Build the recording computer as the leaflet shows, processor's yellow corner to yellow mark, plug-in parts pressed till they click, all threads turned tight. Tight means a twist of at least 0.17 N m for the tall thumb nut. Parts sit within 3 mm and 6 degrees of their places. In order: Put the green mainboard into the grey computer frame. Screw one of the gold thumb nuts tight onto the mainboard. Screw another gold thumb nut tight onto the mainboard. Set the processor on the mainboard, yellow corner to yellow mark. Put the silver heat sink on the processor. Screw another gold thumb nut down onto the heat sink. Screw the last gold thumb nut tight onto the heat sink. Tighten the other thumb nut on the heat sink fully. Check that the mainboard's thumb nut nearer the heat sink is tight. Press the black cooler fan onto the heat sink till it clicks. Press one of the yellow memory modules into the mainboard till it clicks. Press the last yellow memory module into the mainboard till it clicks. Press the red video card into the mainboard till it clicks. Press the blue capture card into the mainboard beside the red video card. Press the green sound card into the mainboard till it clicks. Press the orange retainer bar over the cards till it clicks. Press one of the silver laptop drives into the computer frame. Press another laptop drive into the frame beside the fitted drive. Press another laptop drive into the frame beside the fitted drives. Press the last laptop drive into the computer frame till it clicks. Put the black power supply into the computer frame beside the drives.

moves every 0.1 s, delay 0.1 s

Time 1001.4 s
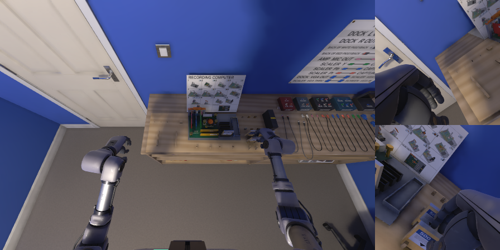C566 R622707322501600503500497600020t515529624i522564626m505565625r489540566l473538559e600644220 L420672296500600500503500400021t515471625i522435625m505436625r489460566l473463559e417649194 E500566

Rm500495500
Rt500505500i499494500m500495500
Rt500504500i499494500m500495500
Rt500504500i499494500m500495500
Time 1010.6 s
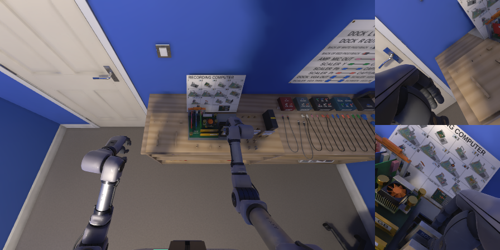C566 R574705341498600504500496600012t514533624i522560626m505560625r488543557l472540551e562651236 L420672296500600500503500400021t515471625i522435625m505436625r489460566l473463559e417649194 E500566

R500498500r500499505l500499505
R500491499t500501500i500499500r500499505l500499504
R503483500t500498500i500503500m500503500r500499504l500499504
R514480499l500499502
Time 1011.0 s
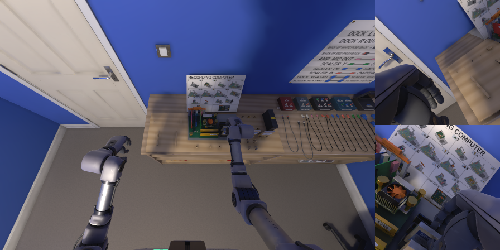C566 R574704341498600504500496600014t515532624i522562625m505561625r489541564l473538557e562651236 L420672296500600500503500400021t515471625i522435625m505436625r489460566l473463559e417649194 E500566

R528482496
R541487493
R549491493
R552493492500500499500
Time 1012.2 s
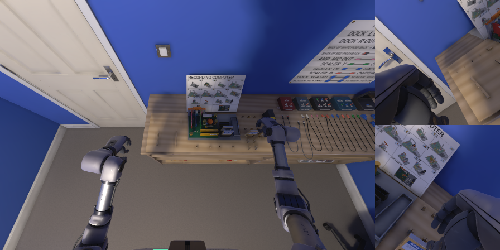C566 R621694334499600504500496600020t515530624i522565625m505564625r489540566l473538559e600642231 L420672296500600500503500400021t515471625i522435625m505436625r489460566l473463559e417649194 E500566

hold
hold
hold
R500507500500499499500
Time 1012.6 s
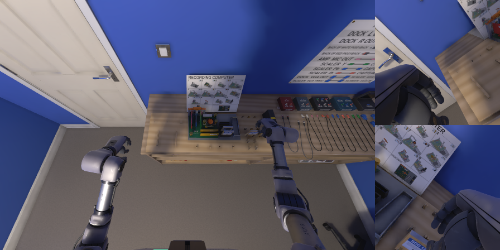C566 R622697334499600504500496600020t515530624i522565625m505564625r489540566l473538559e599642231 L420672296500600500503500400021t515471625i522435625m505436625r489460566l473463559e417649194 E500566

R501515500
R500519500
R500517501
R500515500
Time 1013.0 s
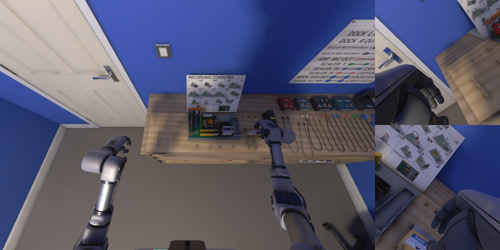C566 R622703334500600504499496600020t515530624i522565625m505564625r489540566l473538559e597643233 L420672296500600500503500400021t515471625i522435625m505436625r489460566l473463559e417649194 E500566

R500513500
R500507500
hold
R500500500
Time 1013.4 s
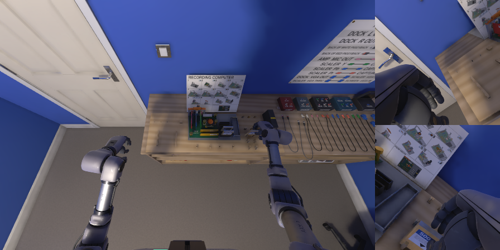C566 R622707334500600504499496600020t515530624i522565625m505564625r489540566l473538559e595643234 L420672296500600500503500400021t515471625i522435625m505436625r489460566l473463559e417649194 E500566

Rt500501500m500498500
Rt500505500i500497500m500495500
hold
Ri500497500m500495500
Rt500503500i500496500m500495500
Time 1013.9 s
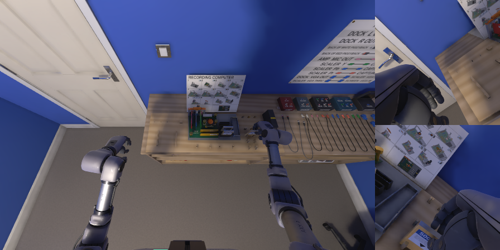C566 R622707334500600504499496600012t515534624i522562625m505560625r489540566l473538559e595643234 L420672296500600500503500400021t515471625i522435625m505436625r489460566l473463559e417649194 E500566

Rt500503500m500495500
Rt500499500i500496500m500499500
Ri500496500
Ri500496500
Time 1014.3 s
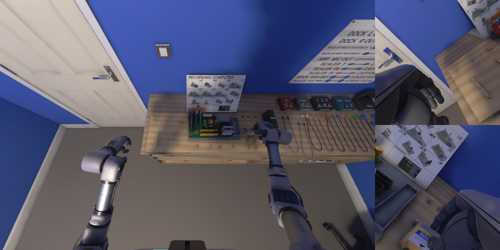C566 R622707334500600504499496600008t515534624i521558625m505557626r489540566l473538559e595643234 L420672296500600500503500400021t515471625i522435625m505436625r489460566l473463559e417649194 E500566

Ri500496500
Ri500499500m500499500
Rt502517495i499493497m500492496r500500499l500500499
Rt504532486i499486493m500485492r500500497l500500497
Rt506541477i498480490m500480488
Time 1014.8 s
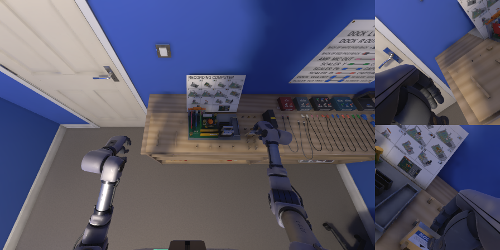C566 R622707334500600504499496600006t515534624i521555625m505555625r489540566l473538559e595643234 L420672296500600500503500400021t515471625i522435625m505436625r489460566l473463559e417649194 E500566

Rr500500497l500500498
Ri498479490m500480488r500500497l500500498
Ri498478489l500500498
Rm500479488r500500497l500500498
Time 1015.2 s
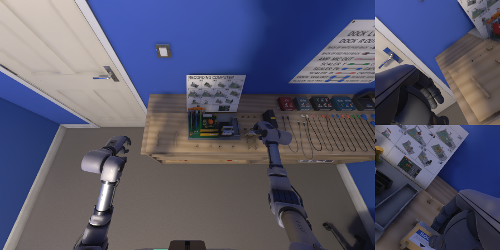C566 R622707334500600504499496600003t514537623i521555625m505555625r489540562l473538556e595643234 L420672296500600500503500400021t515471625i522435625m505436625r489460566l473463559e417649194 E500566

hold
R501498500r500501497l500501498
R501490500
R500479500
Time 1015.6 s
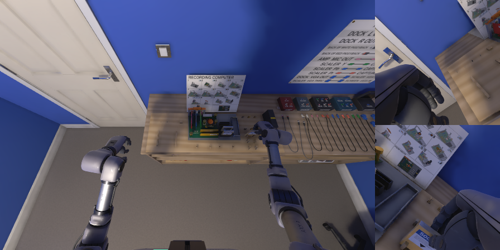C566 R622707334500600504499496600003t514537623i521555625m505555625r488541558l473538554e596643234 L420672296500600500503500400021t515471625i522435625m505436625r489460566l473463559e417649194 E500566

R499466500r500501499l500501498
R495457501
R485458505
R473463509
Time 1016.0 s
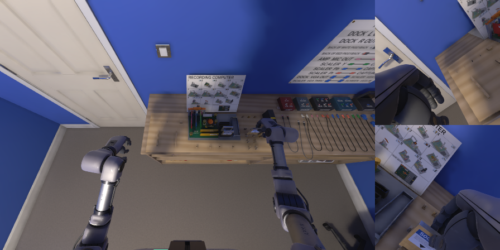C566 R621694334500600504499496600003t514537623i521555625m505555625r488542557l472539551e599642231 L420672296500600500503500400021t515471625i522435625m505436625r489460566l473463559e417649194 E500566

R460471513
R454477514
R450478516
R450479516
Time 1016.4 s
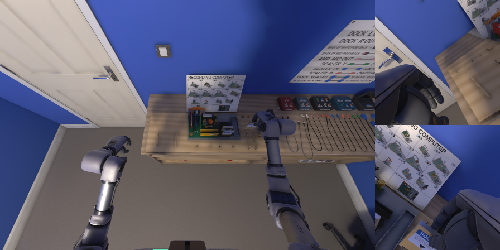C566 R609682338500600504499496600003t514537623i521555625m505555625r488542556l472539551e592645234 L420672296500600500503500400021t515471625i522435625m505436625r489460566l473463559e417649194 E500566

R452480516
R454484514
R460493512
R467504510
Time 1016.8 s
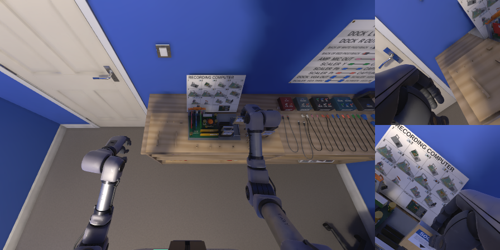C566 R586673345500600504499496600003t514537623i521555625m505555625r488542556l472539551e574647242 L420672296500600500503500400021t515471625i522435625m505436625r489460566l473463559e417649194 E500566

R476518508
R484529505500501500500
R491539502
R497543501500500500500
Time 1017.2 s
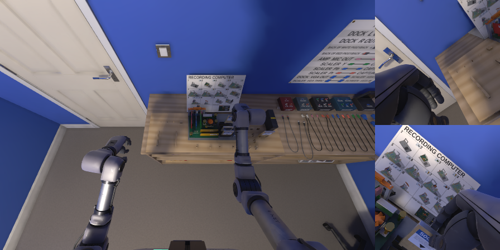C566 R575679349500600504500496600003t514537623i521555625m505555625r488542556l472539551e563647245 L420672296500600500503500400021t515471625i522435625m505436625r489460566l473463559e417649194 E500566

R501535500
R501523500
R500511500
Rt507537479m500479487r500501499l500501500
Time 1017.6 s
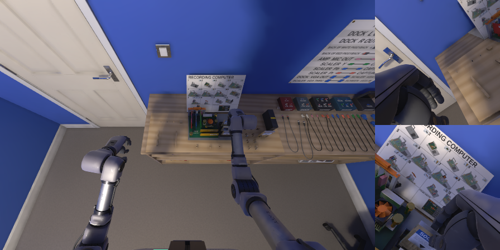C566 R574694349500600503499497600003t514537623i521555625m505555625r488542556l472539551e562648244 L420672296500600500503500400021t515471625i522435625m505436625r489460566l473463559e417649194 E500566

hold
hold
R500501500501500500500
R500503500503499500500
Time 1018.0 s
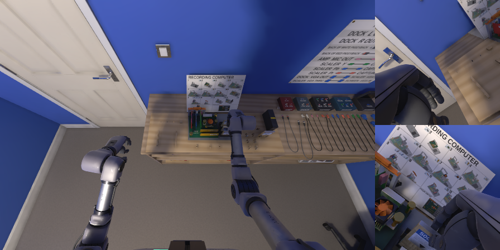C566 R574695349500600504500496600003t515537623i521555625m505555625r488543556l472540551e561648244 L420672296500600500503500400021t515471625i522435625m505436625r489460566l473463559e417649194 E500566

R500505499503499500500
R501505499
R500506500
R500506500
